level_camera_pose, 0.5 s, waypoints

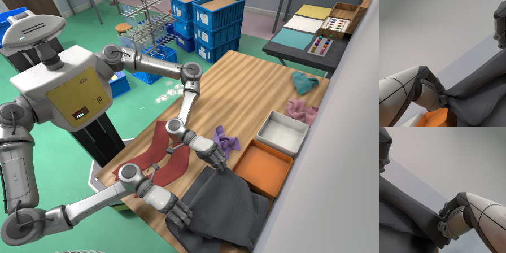R -64 689 170, 57 71 -42, 57 -71 -42, 2, tips 18 48 131, 27 65 136, 6 67 137, -12 58 132. L 66 688 345, 57 70 -42, -57 71 42, 0, tips 18 -47 133, 21 -64 137, 7 -61 136, -11 -54 131. Base. Camera 1601, -5 78 63, 100 7 0
R484672292557571458557429458002t500500500i500500500m500500500r500500500 L517672336557570458443571542000t500500500i500500500m500500500r500500500 B500500500

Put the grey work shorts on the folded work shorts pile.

R479677297556571458557429458000t502525487i495479491m500486493r500501500 L511677340557571458443571542000t503470484i500524490m499512494r500499500
